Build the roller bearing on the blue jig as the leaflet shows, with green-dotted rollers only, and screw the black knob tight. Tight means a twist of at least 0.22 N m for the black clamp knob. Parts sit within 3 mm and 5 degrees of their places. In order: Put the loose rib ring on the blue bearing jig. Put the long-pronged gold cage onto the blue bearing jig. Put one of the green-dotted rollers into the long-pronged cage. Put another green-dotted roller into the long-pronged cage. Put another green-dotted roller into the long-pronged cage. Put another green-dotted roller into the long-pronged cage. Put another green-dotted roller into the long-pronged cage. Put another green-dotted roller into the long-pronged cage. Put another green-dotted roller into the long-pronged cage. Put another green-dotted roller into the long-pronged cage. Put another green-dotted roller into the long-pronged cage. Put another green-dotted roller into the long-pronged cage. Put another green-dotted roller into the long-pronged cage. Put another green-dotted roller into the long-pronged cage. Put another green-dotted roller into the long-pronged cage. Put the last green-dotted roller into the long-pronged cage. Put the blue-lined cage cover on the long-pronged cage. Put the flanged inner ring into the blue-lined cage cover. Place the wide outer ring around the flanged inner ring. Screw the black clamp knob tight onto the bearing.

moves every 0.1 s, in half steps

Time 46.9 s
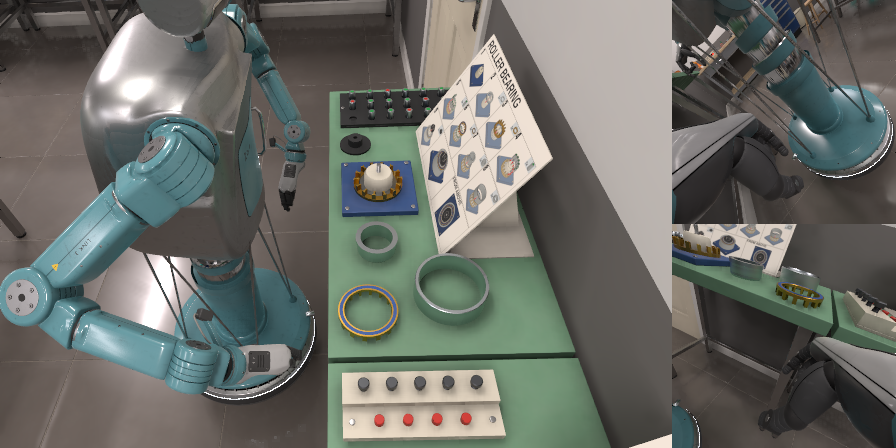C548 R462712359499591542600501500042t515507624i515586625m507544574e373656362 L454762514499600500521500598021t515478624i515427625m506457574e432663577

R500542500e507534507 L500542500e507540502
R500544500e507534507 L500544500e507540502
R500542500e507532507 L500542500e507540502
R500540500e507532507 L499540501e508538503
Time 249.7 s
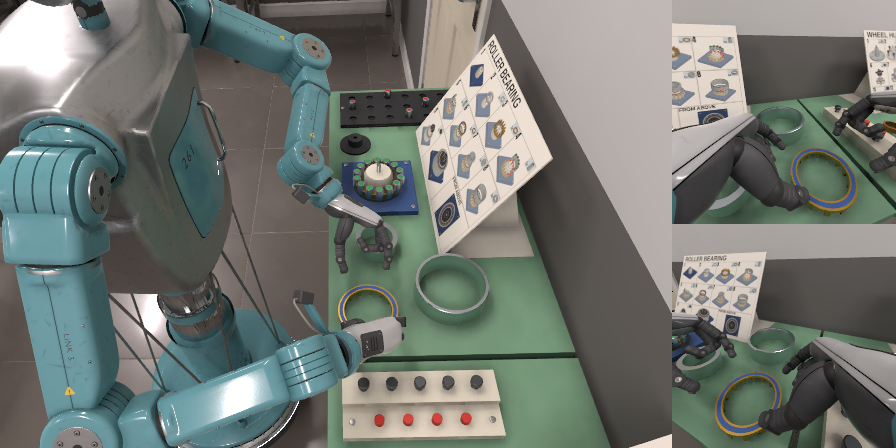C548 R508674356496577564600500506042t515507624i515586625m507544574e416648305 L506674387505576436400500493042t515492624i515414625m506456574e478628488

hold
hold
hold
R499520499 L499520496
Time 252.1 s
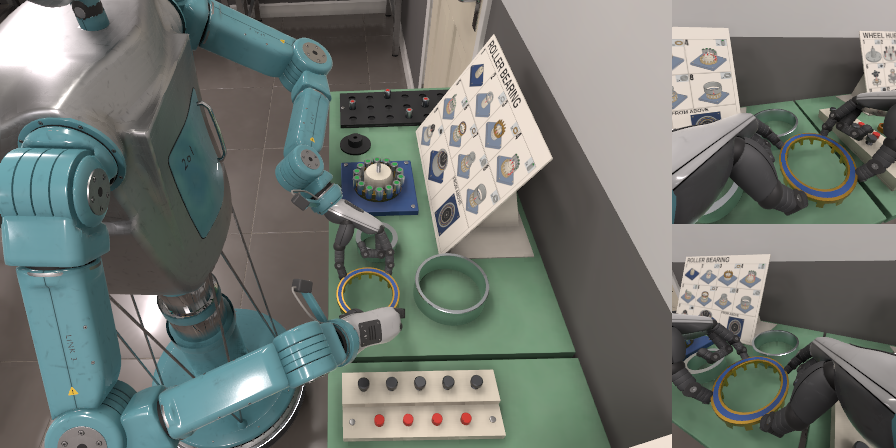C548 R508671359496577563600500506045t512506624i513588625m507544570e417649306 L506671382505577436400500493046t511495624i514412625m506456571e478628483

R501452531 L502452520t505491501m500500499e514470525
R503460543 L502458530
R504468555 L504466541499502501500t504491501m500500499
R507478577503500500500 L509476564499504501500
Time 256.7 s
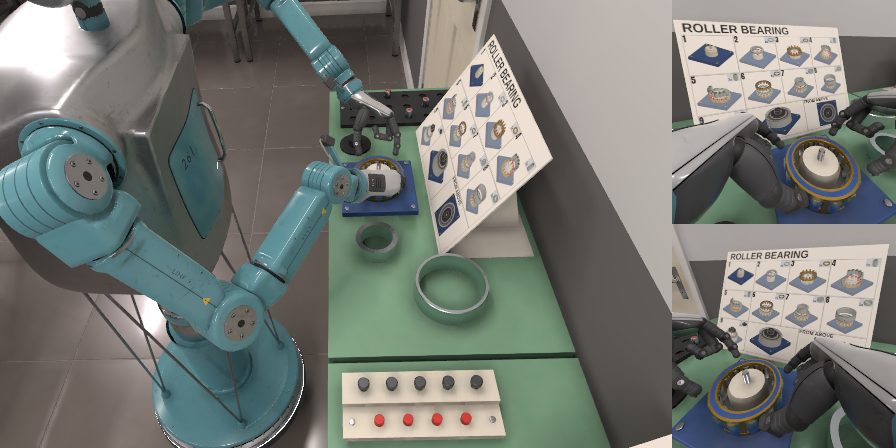C548 R516672439500577564600501499046t513505624i514589625m507544570e450655350 L517672468499577436400499501047t512495624i514411625m506456569e447598540

R498458470493494498500t501487500i501512500m500500504e523484472 L499434511t502502500i501498500m500500504
R498472467482486495500t501486499i501511499 L498444528510500499500t502507500i501493500m500500503
R498486467475480493500i501508499 L497460548521500500500
R496494469472478493500m500500501 L493480559533500501500e474464510
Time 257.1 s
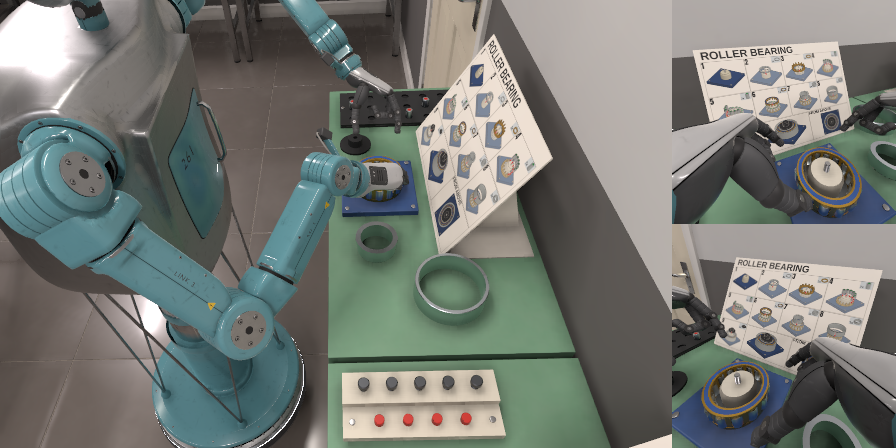C548 R516666432498583555600498507068t515490624i515603624m507544573e456651344 L516661475499581441400500501055t515500624i515405625m506456574e444585542

R496498469469476492500 L493490559538500501500i500499500e464494513
R496498469469476492500 L492498558540500500500e465512512
R496498469471476491500 L495498558540500500500e471512510
R496498469471476491500 L494498553537500499500e477512507
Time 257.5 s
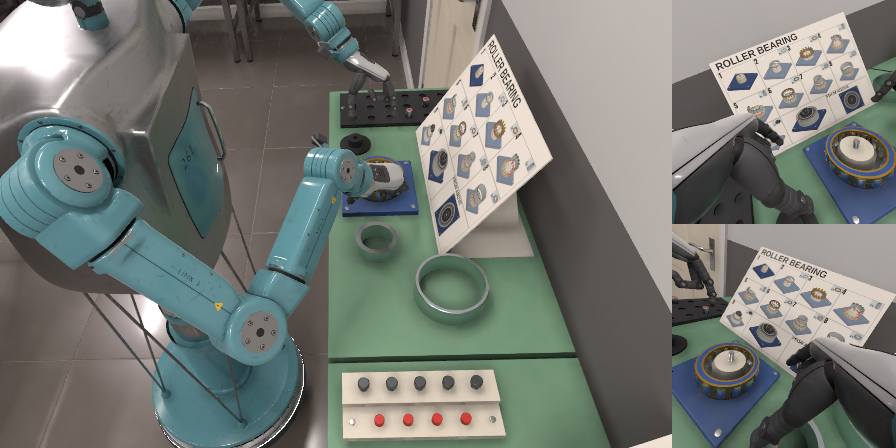C548 R515666425496593536597495525070t515489623i515605624m507544574e462646339 L515660488500594466400500500057t515502624i515404625m506456574e438586545

R496498469469476492500 L496498544530500500500e483510505
R496498469469478492500 L498498525517500501500
R495500470469476492500 L499500508
R495500470471476491500 L500500500501500499500
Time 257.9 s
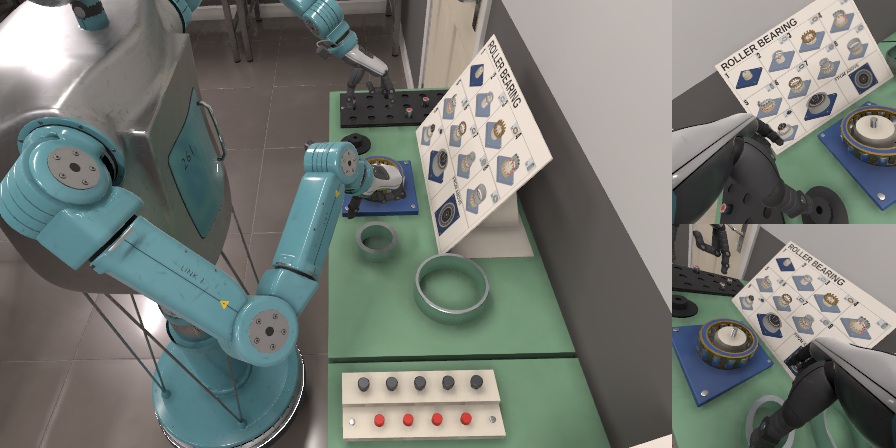C548 R514666417497599514591497542070t515489623i515605624m507544574e467641335 L514660495499598479400499500057t515502624i515404625m506456574e435587545

R496504471472478493500
R496516474482486495500
R496526477492494499500
R498522486
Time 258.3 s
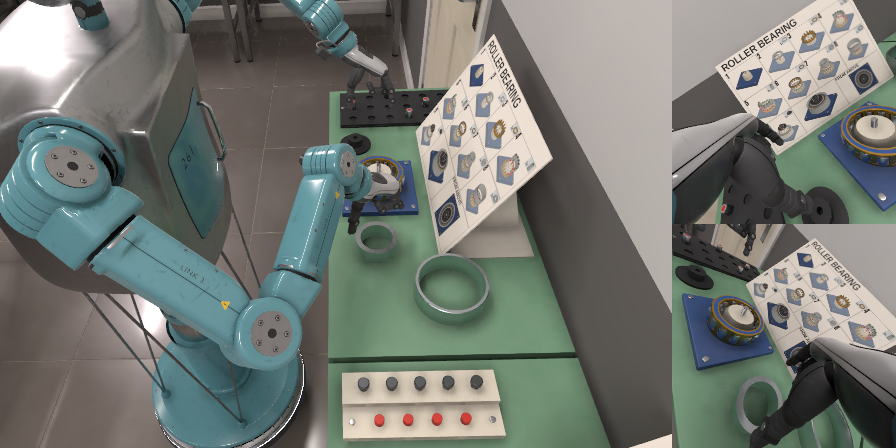C548 R513669411500600500586500552070t515489623i515605624m507544574e467638332 L514660494500598479400500500057t515502624i515404625m506456574e435587545

hold
hold
hold
hold
hold
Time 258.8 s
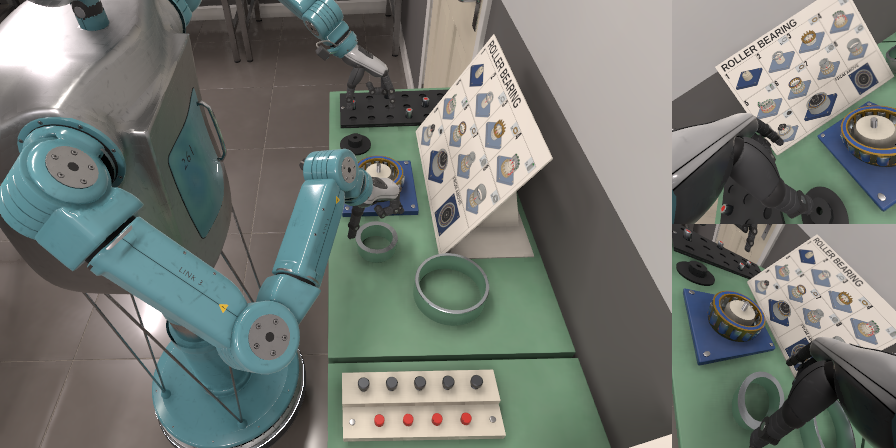C548 R513670411500600500586500552070t515489623i515605624m507544574e467639331 L514660494500598479400500500057t515502624i515404625m506456574e435587545

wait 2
Rm500500501
Ri502500500m499501512
Rt500499500i504500500m498514535
Ri505501500m498537546
Ri504503499m499557535
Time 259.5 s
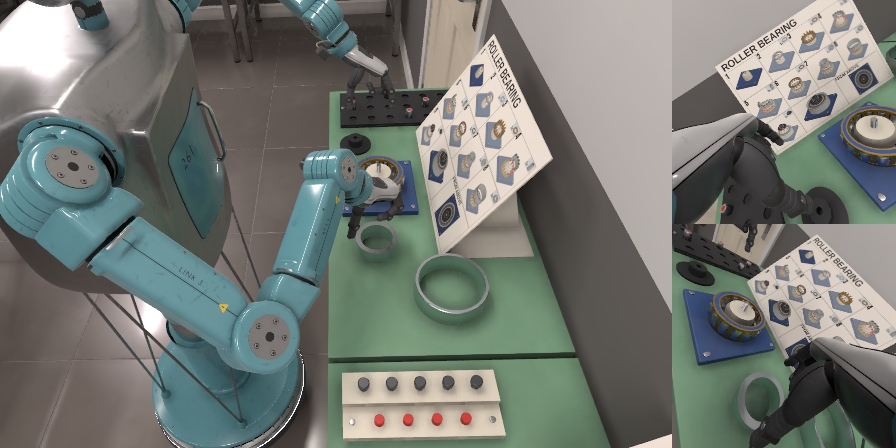C548 R513670411500600500586500552077t515488623i519602625m505557611e467639331 L515660494500598479400500500057t515502624i515404625m506456574e435587545

Rm500541515
Rm500524501
Rm500512499
hold
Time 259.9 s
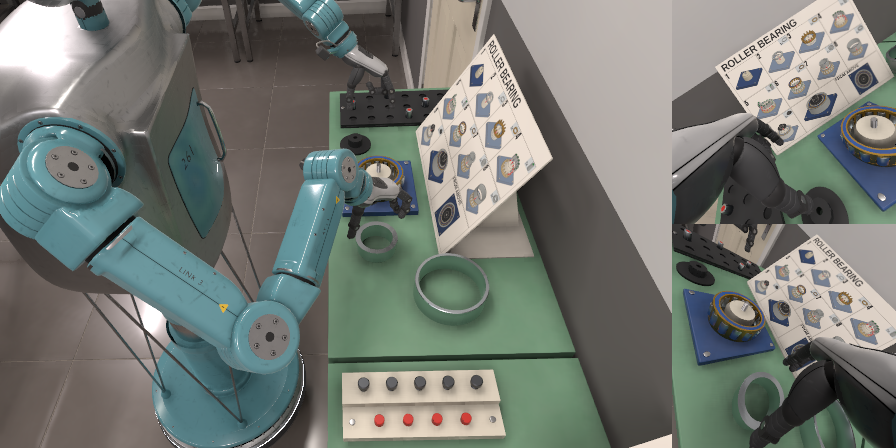C548 R513670411500600500586500552096t515488623i521601626m504602625e467639331 L515660494500598479400500500057t515502624i515404625m506456574e435587545

R500508500i500504499m500503500
R500524500
R500536500
R500538500
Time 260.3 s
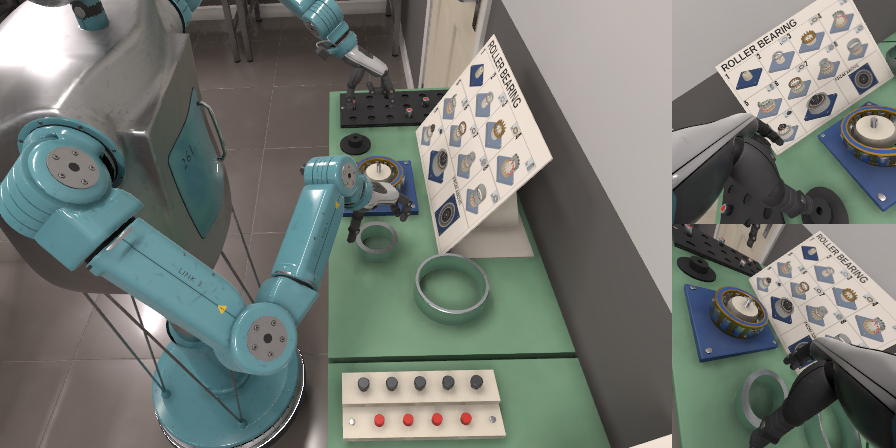C548 R513675411500600500586500552096t515488623i521604625m504606625e466640331 L514660494500598479400500500057t515502624i515404625m506456574e435587545

R500536500
R500532500
R500524500
R499512501
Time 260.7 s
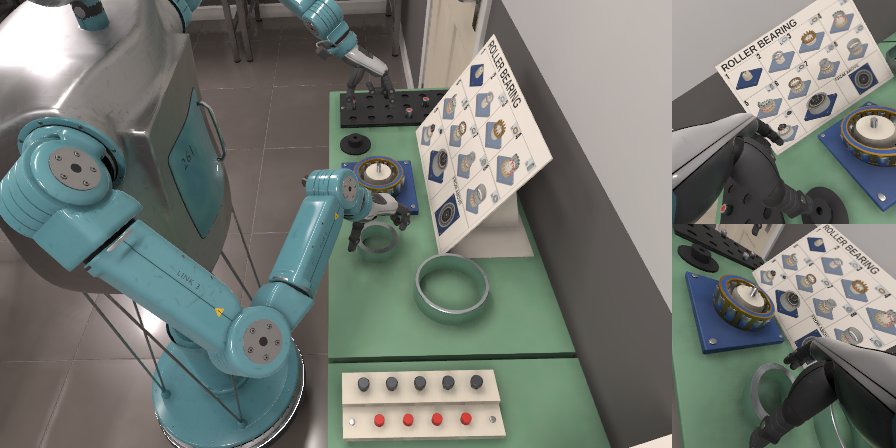C548 R513681411500600500586500552096t515488623i521604625m504606625e463642331 L514660494500598479400500500057t515502624i515404625m506456574e435587545

R500504500
hold
Rt500504501i500495501m500494500
Ri500495501
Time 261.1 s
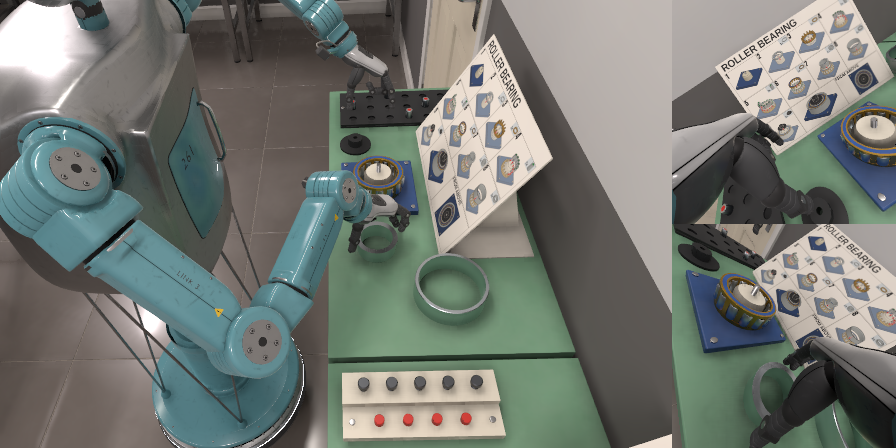C548 R513682411500600500586500552096t515490624i521600626m504602625e463642331 L515660494500598479400500500057t515502624i515404625m506456574e435587545

Rt500507501i500497500m500494500
Rt500506501m500494501
Rt500505500i500507498m500494500
Rt500504500m500495500
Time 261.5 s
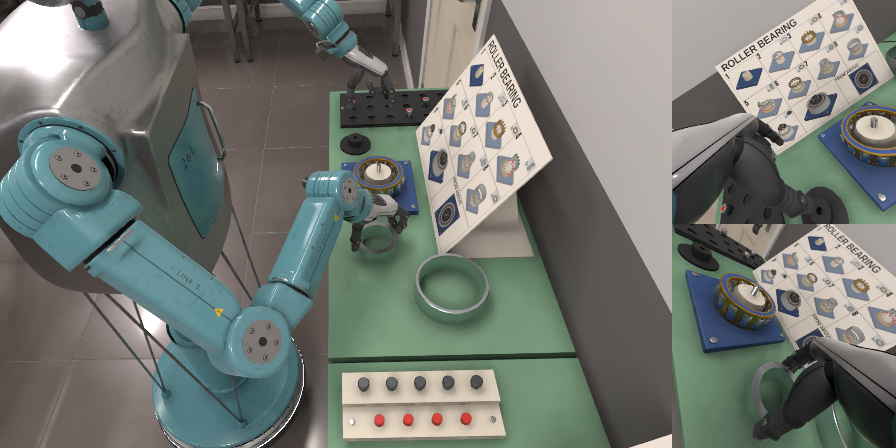C548 R513682411500600500586500552085t515497625i521599626m504595625e463642331 L515660494500598479400500500057t515502624i515404625m506456574e435587545

Rt500499500m500495500
Rt500506501i500499500m500498500
Rt501522502i500488503m500493500
Rt502536499i500480503m500488499
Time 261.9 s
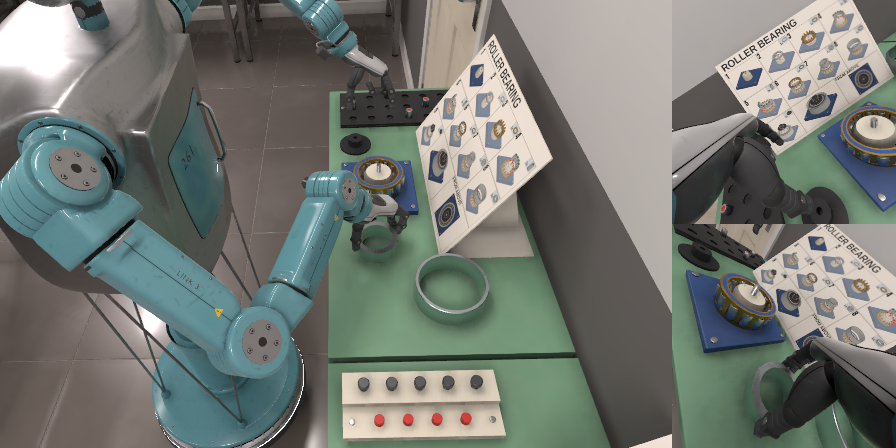C548 R513682411500600500586500552080t515500625i521596627m504594625e463642331 L514660494500598479400500500057t515502624i515404625m506456574e435587545

R500488500t502538497i500481502m500486499
R500468500t501537497m500485499
R501446501i499481502
R501428504501500499500m500484499e525476502
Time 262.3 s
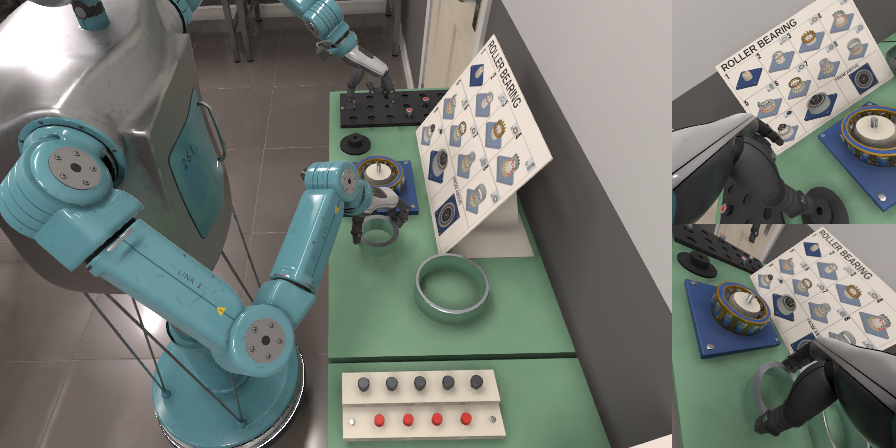C548 R513675411500600500586500551079t516502625i521596627m504595625e465641331 L515660494500598479400500500057t515502624i515404625m506456574e435587545

R501424513e531474510
R503428524e532474525
R503442546e533480546
R506454567e533482567
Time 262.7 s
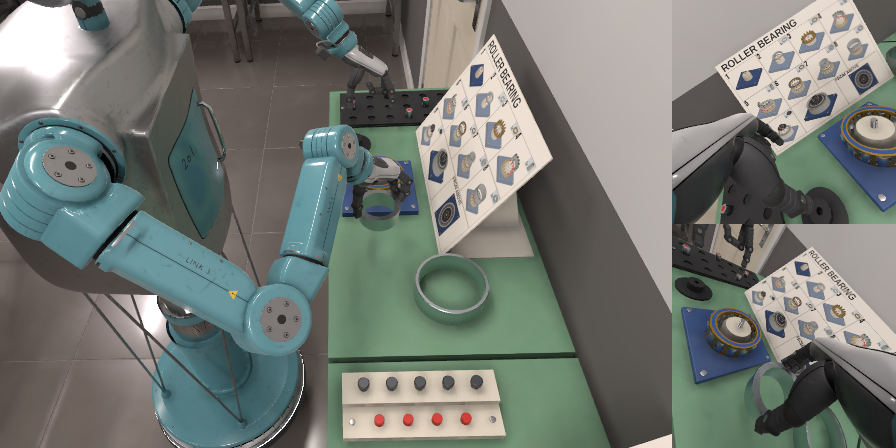C548 R514662417500600500586500551079t516502625i521596627m504595625e471636336 L515660494500598479400500500057t515502624i515404625m506456574e435587545

R506470585e529484584
R507484598500502500500e522482595
R508494605e515482599
R507496608e517468595
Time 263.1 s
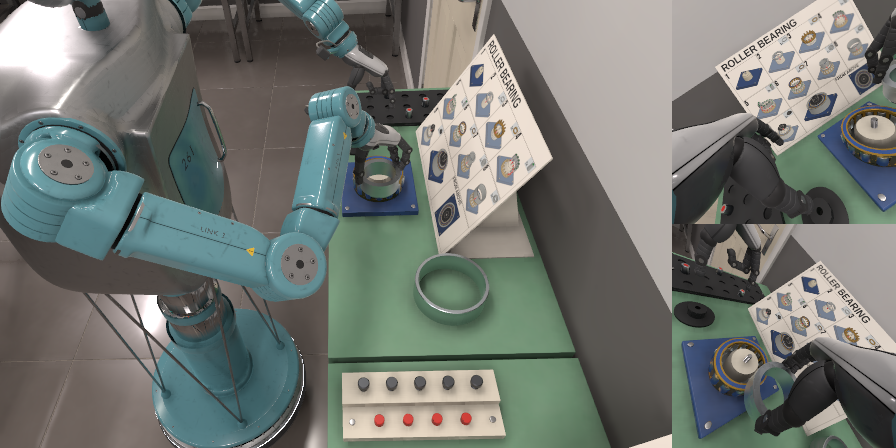C548 R515659438499600500586501551079t516502625i521596627m504595626e476633355 L515660494500598479400500500057t515502624i515404625m506456574e435587545

R506498601e520452583
R507502590500502497500e520444571
R506514564t499535497m501483499e514456549
R502528533e509476519
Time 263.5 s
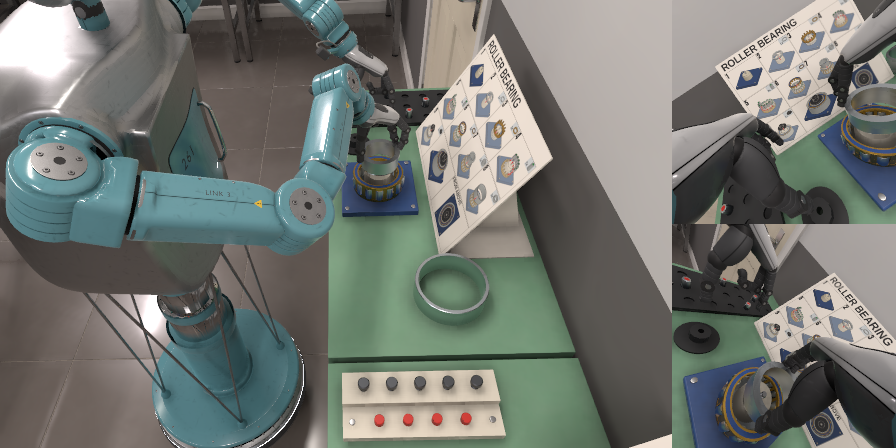C548 R517662454500600499587500550079t515502625i521596627m504595626e479623370 L515660494500598479400500500057t515502624i515404625m506456574e435587545

R501530507e507488499
R501516499e507490493
Re506488495
R500498500e507486496 L499500501
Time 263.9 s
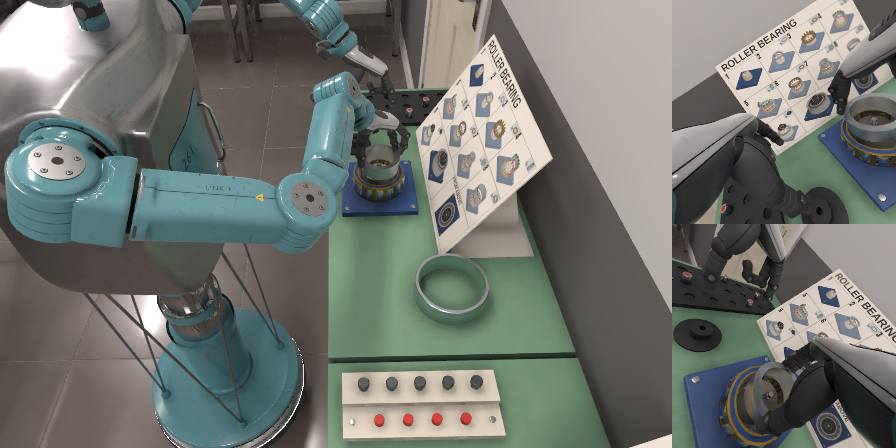C548 R517665455500600500587500550079t514502625i521596627m504595626e481621370 L515660494500598479400500500057t515502624i515404625m506456574e435587545

Re506488498
hold
hold
hold
R497508500501500501500e502500496
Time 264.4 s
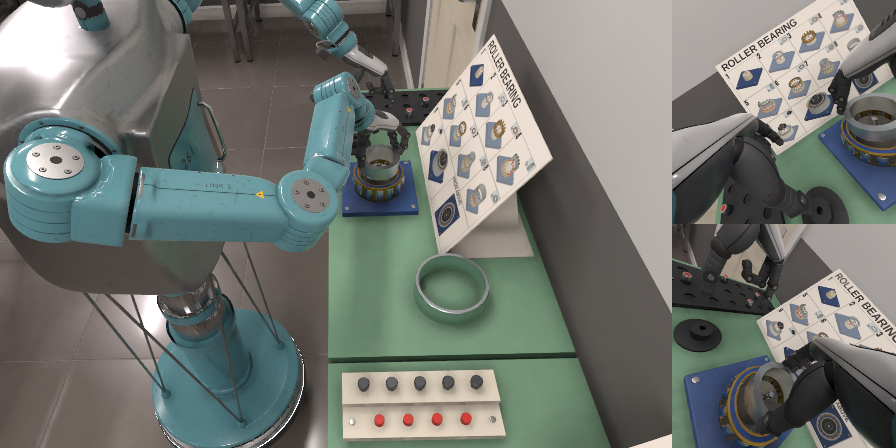C548 R517665455500600500587500550079t514502625i521596627m504595626e481619370 L514660494500598479400500500057t515502624i515404625m506456574e435587545

R496520498503500503500e502500493
R497524497e502500493
R499522499t502535497m501483498e500500497
R500524500e497504500
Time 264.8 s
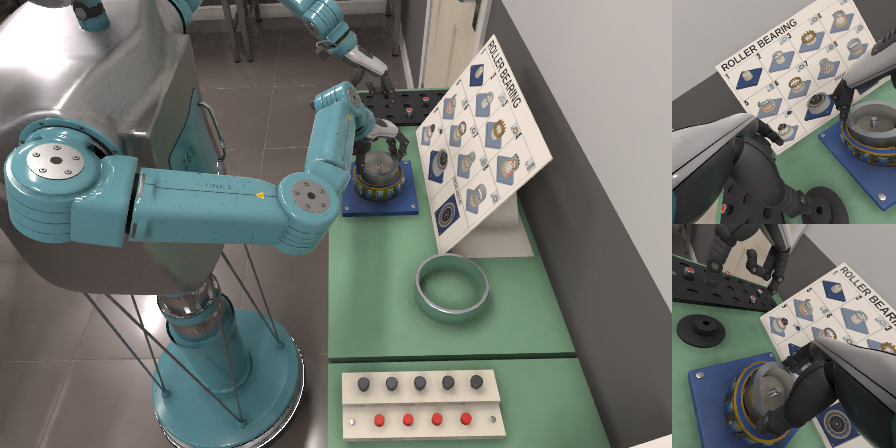C548 R516670454499600501587500550079t514502625i521596627m504595626e482620369 L514660494500598479400500500057t515502624i515404625m506456574e435587545

R500524500t501526499i499485502m501487499e496506501
R500514500t500509501i499495501m500496500
Rt499500500i500501500m500501500
Rt500499500m500502500
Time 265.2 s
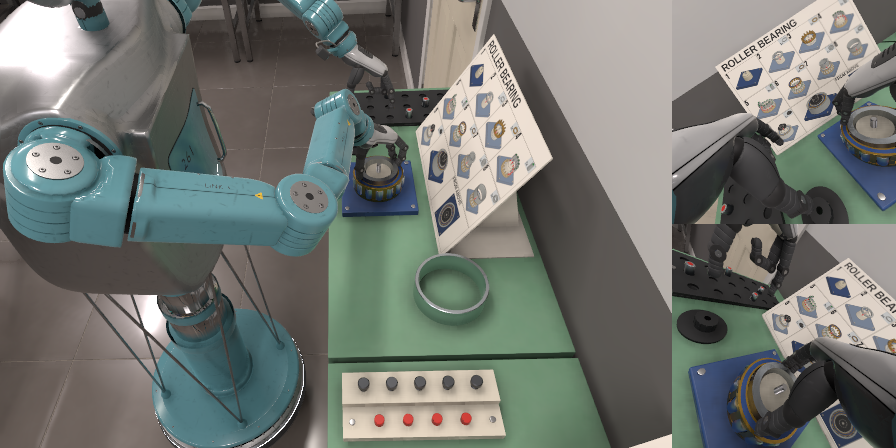C548 R516673454500600501587500550081t514500625i521596627m504596625e481621369 L514660494500598479400500500057t515502624i515404625m506456574e435587545

Rt500499500i500502499m500502500
Rm500503500
hold
Rm500502500
hold
Ri500504499m500502500
Ri500505499
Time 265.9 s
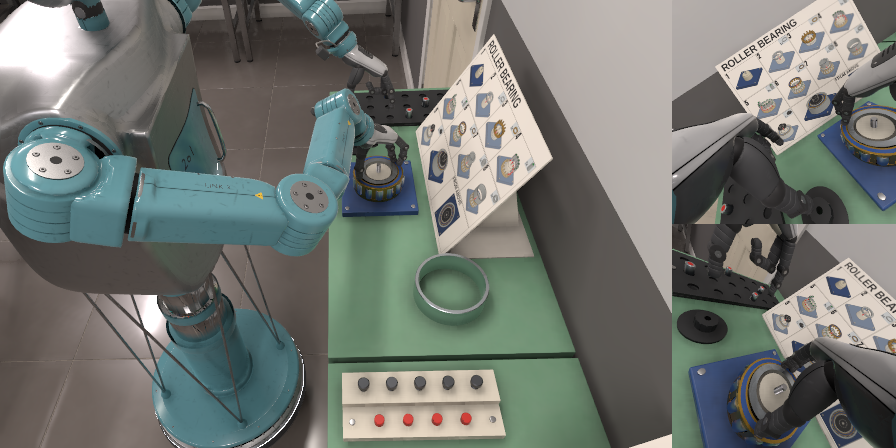C548 R516673454499600501587500550084t514499625i521596627m504599625e481620369 L514660494500598479400500500057t515502624i515404625m506456574e435587545

Rm500501501
R500498500
R500480500i500499500
R500458500
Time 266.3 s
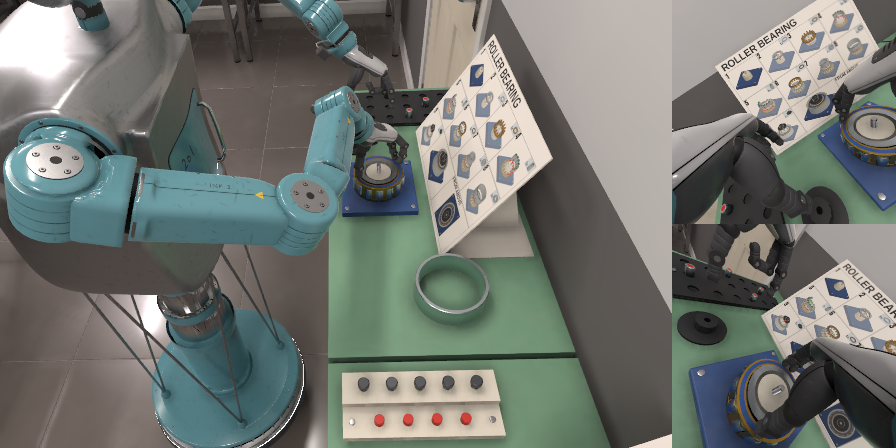C548 R516671454499600501587500550085t514499625i521598627m504600626e481620369 L514660494500598479400500500057t515502624i515404625m506456574e435587545

R500446500t500496500i500501500m500502500
R500452500t501494499i500503499m500502499e514466498
R501470501e514466498
R500488500t501497499i500502499e509476498
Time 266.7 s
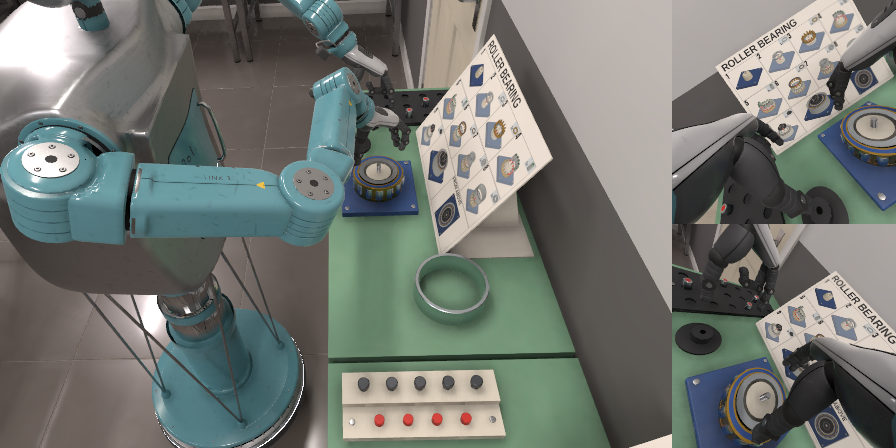C548 R516663454499600501587500550093t515493624i521600626m504602625e484614369 L514660494500598479400500500057t515502624i515404625m506456574e435587545

Re504490499
R500498500i500502500
Rt500499500
hold
hold
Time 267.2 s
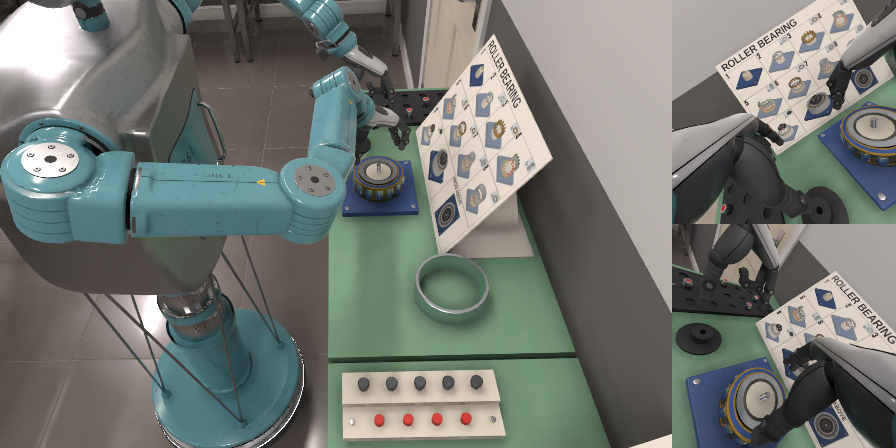C548 R516662454499600501587500550096t515491624i521602625m504602625e485613368 L514660494500598479400500500057t515502624i515404625m506456574e435587545

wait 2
Ri499500500m500494500
Rt500499499i497502499m500472494
Rt500497500i496503499m501449473
Rt500497499i496503498m502453456
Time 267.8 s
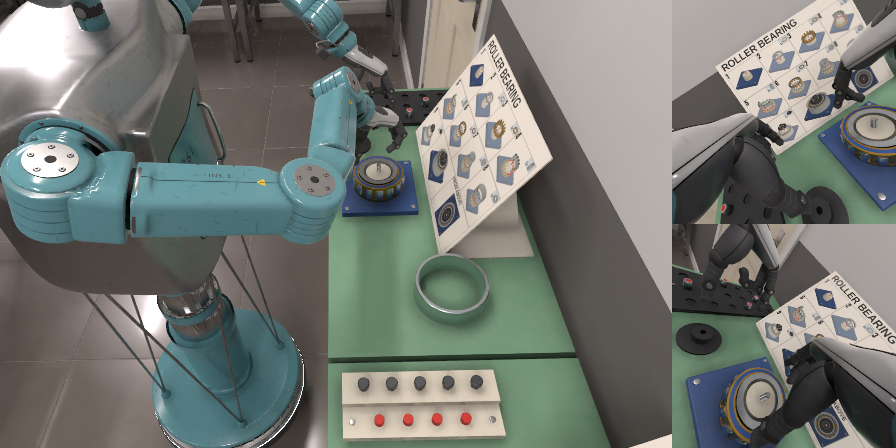C548 R516662454499600501587500550077t515489623i517604625m504559608e484613369 L514660494500598479400500500057t515502624i515404625m506456574e435587545

Ri497503499m502474462
Rt500499500
Rm500498493
Rm500499495
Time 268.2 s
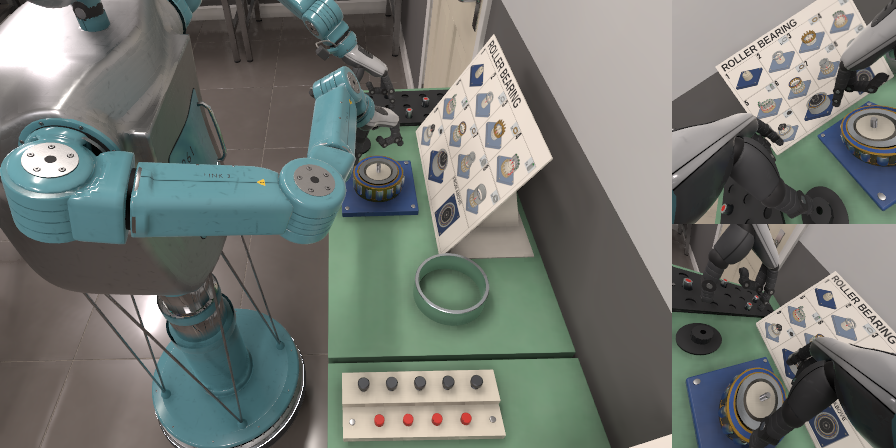C548 R516662454499600501587500550072t515488623i515606624m506543578e484613369 L514660494500598479400500500057t515502624i515404625m506456574e435587545

Rm500500496
hold
hold
R502500490503500500500t500502501i500492502 L501500489499498501500
R504500478505500503500t500508501i500490502 L499500474497496500500
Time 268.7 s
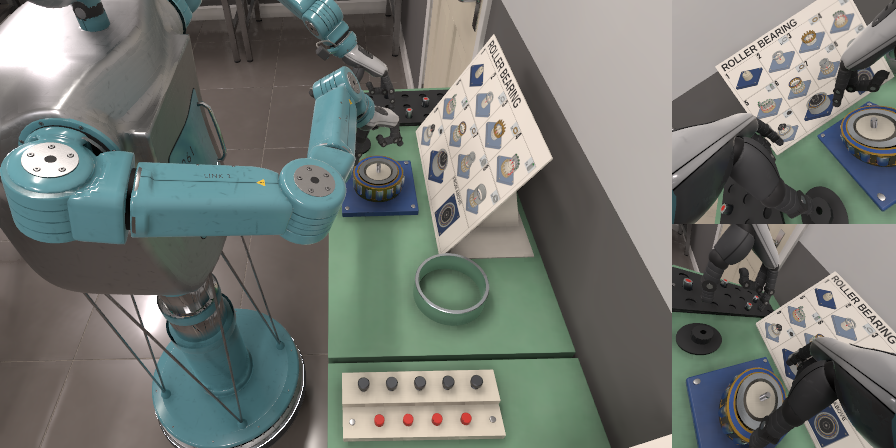C548 R516662454499600502587500550071t515488623i515604624m506544575e485613368 L514660494500598479400500500057t515502624i515404625m506456574e435587545

R508500458508500506500t500504501i500493502 L499500453495492497500
R511500443509498508500t500516504i500483502m500500497 L500500436492488497500
R515500423512498508500t500504501i500499500m500500499 L500502415489486496500
R518500409516498510500t500500499m500500501e497506391 L499502399486484496500
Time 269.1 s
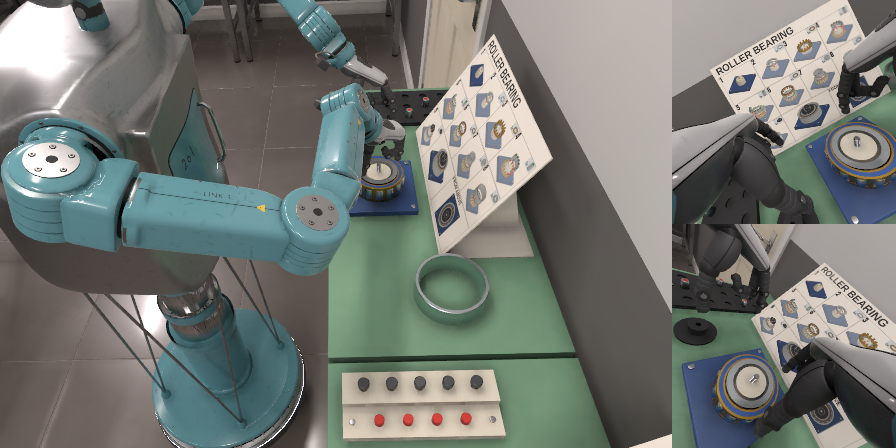C548 R518662443495599509586500551051t515501626i515589627m506544573e485615354 L514660481503596474400501492057t515502624i515404625m506456574e443588543

R520502399518498511500 L498500392485482495500
R519502398516498512500t500499500i500499500m500500501 L497500391485482495500
R519502398516496512500t500515502i500483501m500500498 L497500391485482495500
R520502399516496512500t500501500i500501500m501500500 L500502391486482496500
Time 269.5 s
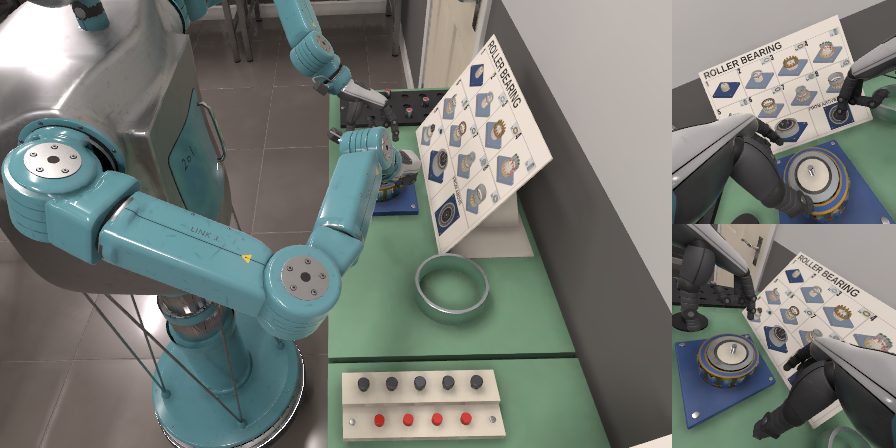C548 R522662422487597521585500552051t515500626i515590627m506544574e482616331 L514660458511593465402503479057t515502624i515404625m506456574e459592534

R520502399518498511500t500505500i500497500m500500499 L500502391486482496500e584532426
R518500399519498513500t500493498i500509498m500500501 L497502391485482495500e579534414
R518502399519498513500 L497500391485482495500e571538408
R520500399518498511500i500506499 L497500391485482495500e563542399
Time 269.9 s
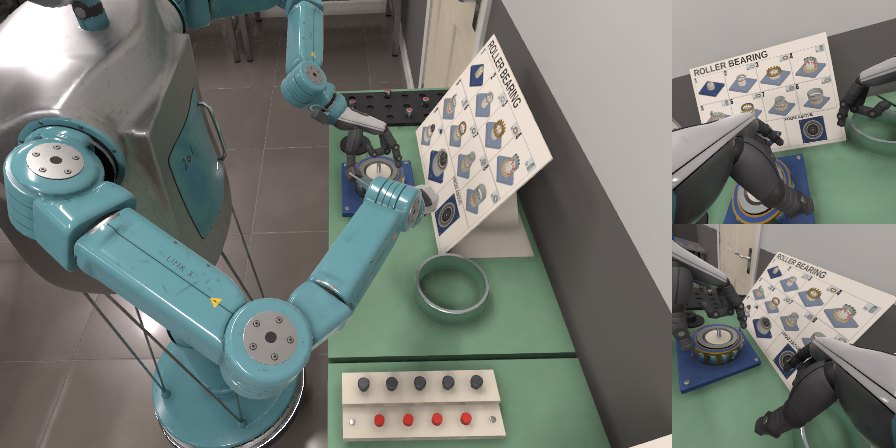C548 R525662401479592533584500554054t515500625i515593625m506544574e473615313 L514660435519588457406503466057t515502624i515404625m506456574e475599517

R520502399516498512500 L498502392485482495500e553544394
R520502399516496512500 L498502392485482495500e544544389
R518502399518496511500 L498502392486482496500e534542387
R518502399518498511500 L497502391488482495500e523540384
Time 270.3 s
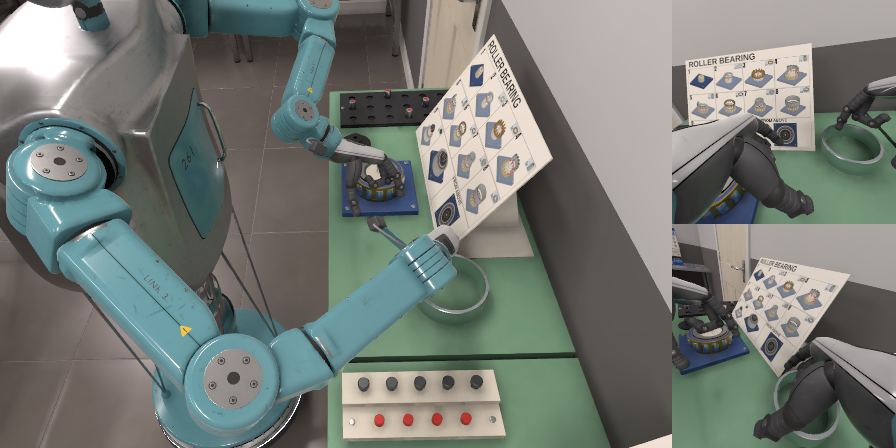C548 R529662381471585543583500556057t515498624i515596625m506544574e466616304 L514660412527583451411502454057t515502624i515404625m506456574e485608495

R518502399518498511500 L498500389486482493500e507552384
R517504402516496512500 L497504391485482495500e487574391
R515518415512498508500 L497526406490488498500e475576408
R513532430507498505500 L499544426496494498500e468566427
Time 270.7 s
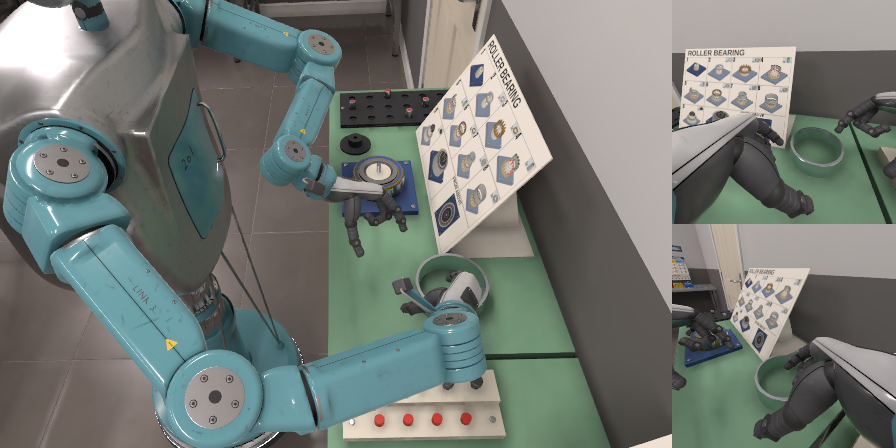C548 R532663361464577552582500557057t515498624i515596625m506544574e463618302 L513662390535577448417499444057t515502624i515404625m506456574e483621472

R507540457 L500548455497498497500e469554458
R505534482 L500544482e477538483
R500522497 L500526497
R500508500500500500500 L501510501
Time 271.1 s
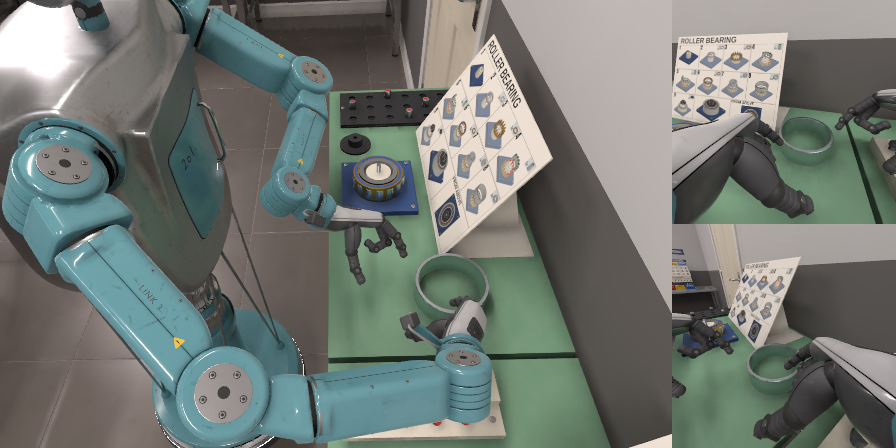C548 R533670355463576553582500557057t515498624i515596625m506544574e464620304 L513670384537576447418500443057t515502624i515404625m506456574e478629466

hold
hold
hold
hold
B501500501
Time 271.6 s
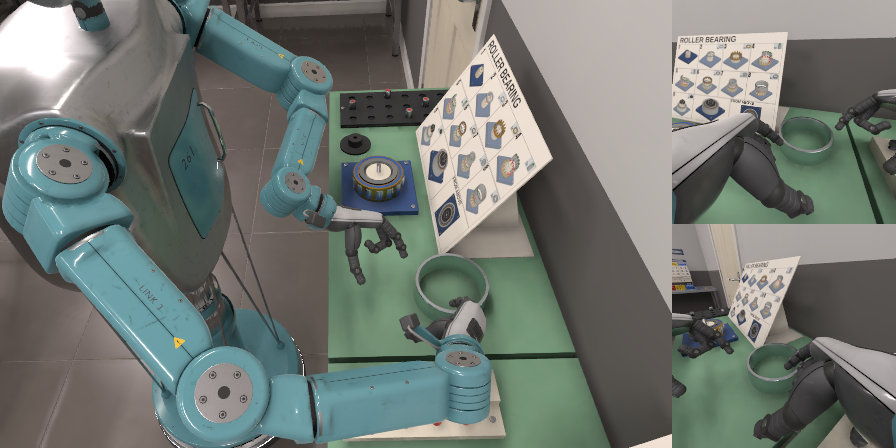C548 R533670355463576553582500557057t515498624i515596625m506544574e464620304 L514670384537576447418500443057t515502624i515404625m506456574e478629466

B507495511
B519487529
B530479545
B535476551
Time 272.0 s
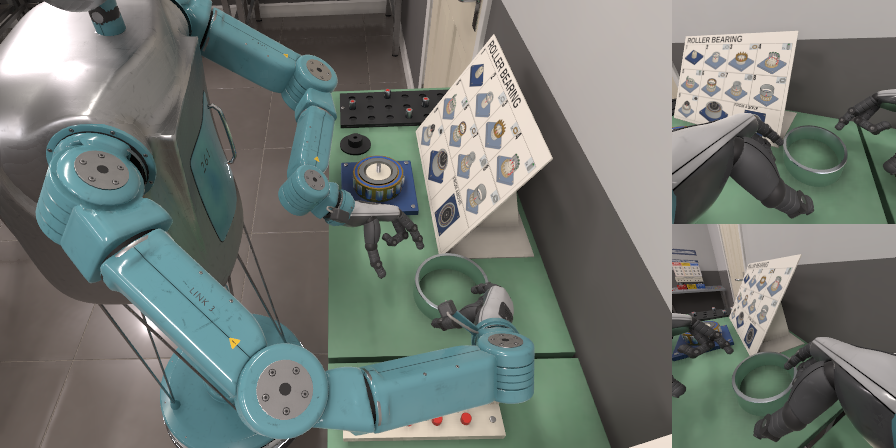C548 R548670362458576549576500565057t515498624i515596625m506544574e479620304 L525671388542576451424500435057t515502624i515404625m506456574e481629467

B531478546
B521485532
B509494514
R496498501
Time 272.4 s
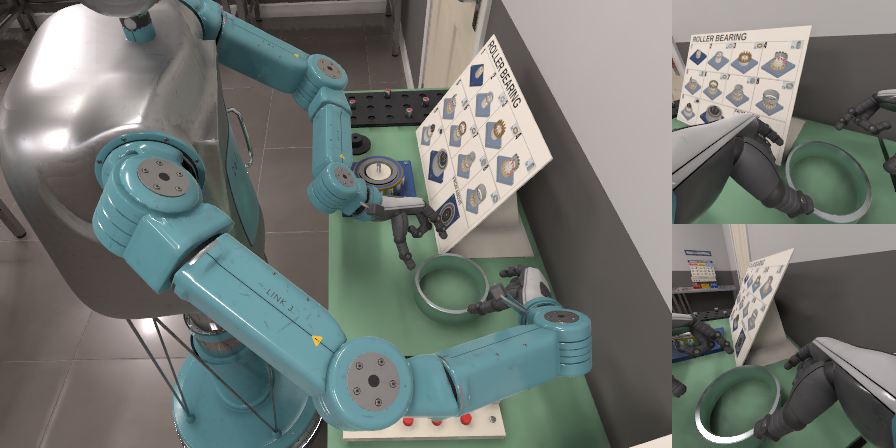C548 R560670368454576546570500571057t515498624i515596625m506544574e500620306 L535671393545576454429500429057t515502624i515404625m506456574e485629468

hold
hold
hold
hold
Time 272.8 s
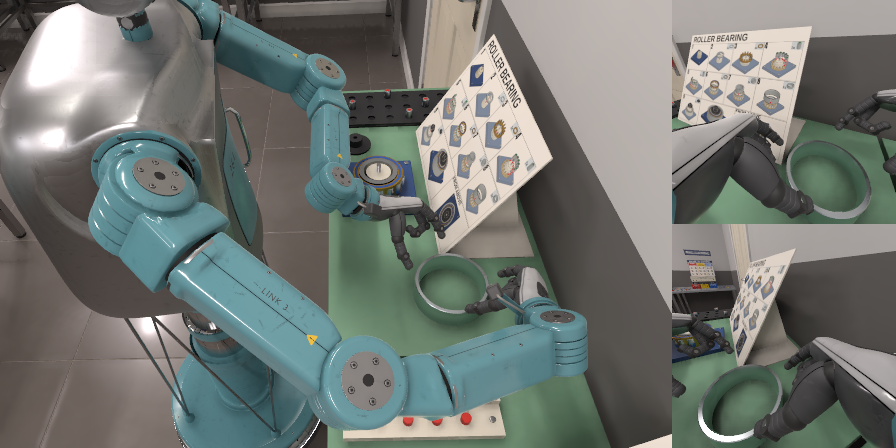C548 R559671368454576546571500571057t515498624i515596625m506544574e499620306 L534671393545576454429500429057t515502624i515404625m506456574e485629468

hold
R499522499 L499522499e486520496
R500544497 L500544497e475536493
R499550499 L499550499
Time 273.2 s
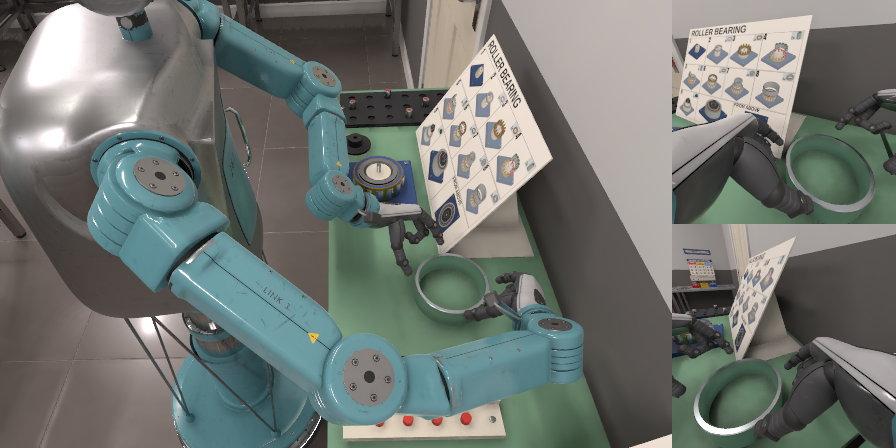C548 R559676368454576546571500571057t515498624i515596625m506544574e499622308 L534676393545577454429500429057t515502624i515404625m506456574e483633468

R499542499499500499500 L499542499
R500538500 L499536499
R499534501 L501534499
R493522507 L506522495
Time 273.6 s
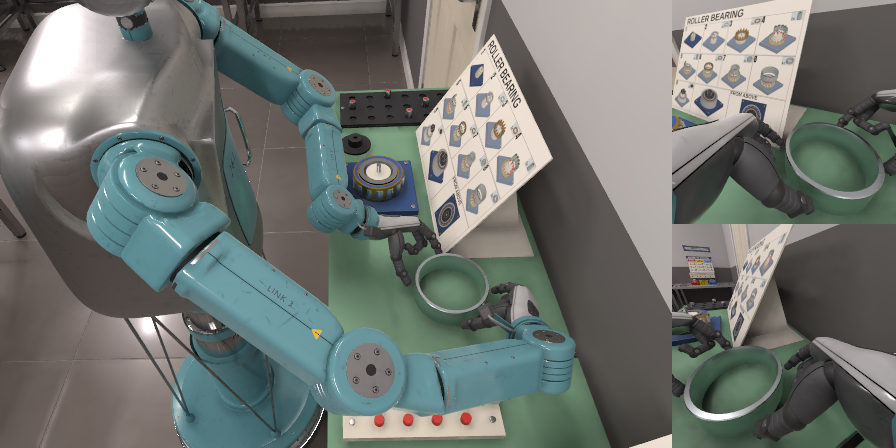C548 R558684368455577546571500571057t515498624i515596625m506544574e499626312 L534684392545576454429500429057t515502624i515404625m506456574e480637466

R488508513 L511508488
R482500519 L518500481
R476500521 L523500477e493508471
R476500521 L523498477t501500501e489512470
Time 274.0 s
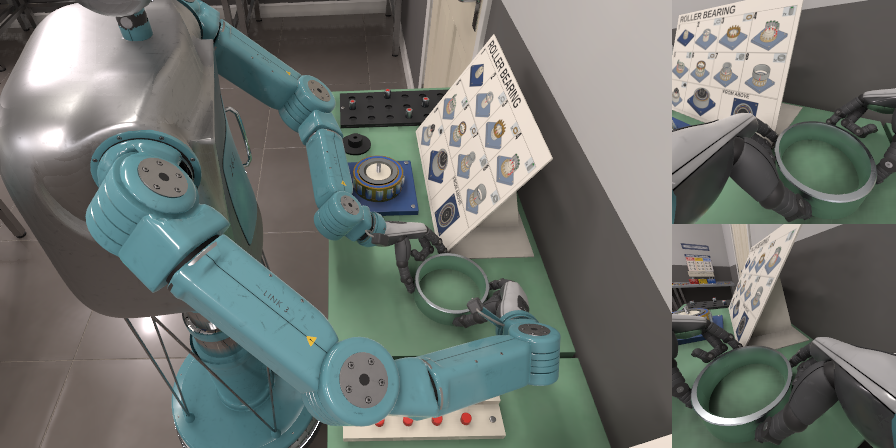C548 R555684371456577546571500570062t512495623i513601624m506544574e497626309 L537684389545577455429500429062t509505623i513399624m506456574e479637462

R476502524t503502501i502497501 L521498479500500500500t505498501i502504501e492510473
R483502520t505504501i503493502 L518496481t508495502i503507502m500500501e494508478
R483500517t508506502i504490503 L514490482t509492502i503508502e494506484
R483486517 L512476484t510491503i503509503
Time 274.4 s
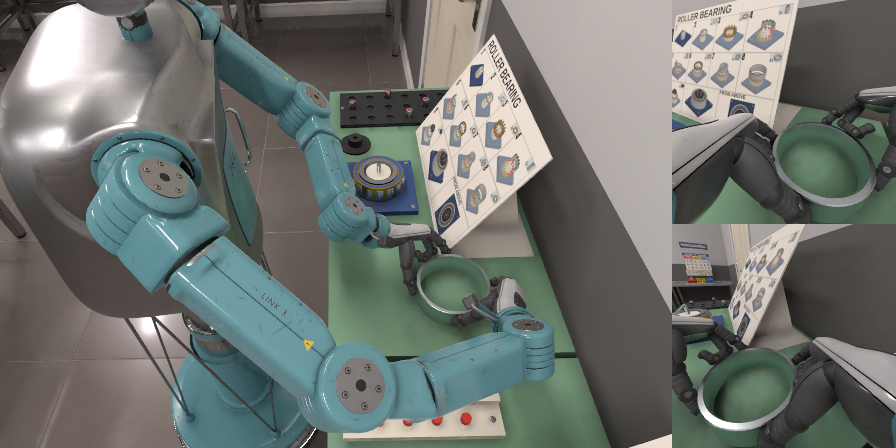C548 R555683372456578545572500569067t508492623i511604623m506544573e496626307 L539684388545578456430500429066t509508623i513399624m507456572e477640460

R483468517t508511503i504486504m500500501 L511458485t511490503i503510503m499500503
R486454515t507512503m500500498 L508446488t510491503
R488446513m500500497 L505438490t507486503i503515503m500500499e518480500
R489444515 L506438492i503514503m501500497e524470503
